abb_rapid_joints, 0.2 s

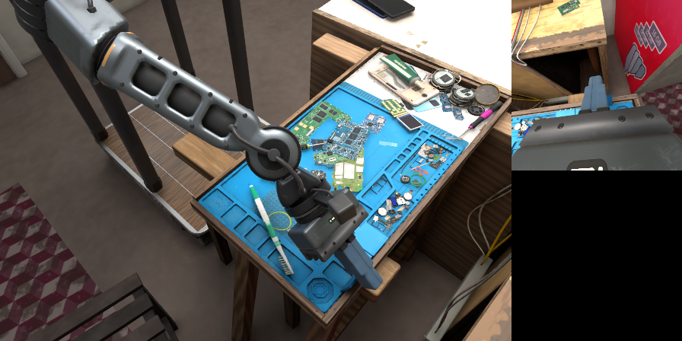R joints 69 95 -116 92 44 -22 -118, 974 -287 65, 79 -1 -62, 0 -100 0, 0. Torso joints 179. Camera 1039 -513 585, -48 39 -79, 71 70 -9
MoveAbsJ [69.2,95.0,-115.7,92.2,43.7,-21.7,-118.2], vmax, fine, tool0;
g_MoveTo 0.0;
Set_torso [178.7];

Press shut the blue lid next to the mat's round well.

MoveAbsJ [74.5,92.3,-113.7,98.0,39.7,-24.7,-118.7], vmax, fine, tool0;
g_MoveTo 0.3;
Set_torso [182.9];
